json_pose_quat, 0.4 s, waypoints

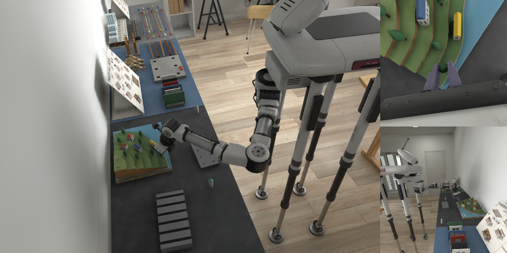R 767 86 77, 33 -26 -91, -62 -79 0, 18. Base. Camera 637 1021 1084, -2 -74 -68, -99 10 -8
{"arm": {"position": [0.767, 0.086, 0.077], "rotation": [0.071, 0.922, -0.319, 0.206], "gripper": 0.018}, "base": [0.000, 0.000, 0.000]}

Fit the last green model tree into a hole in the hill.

{"arm": {"position": [0.766, 0.084, 0.071], "rotation": [0.062, 0.922, -0.319, 0.211], "gripper": 0.000}}
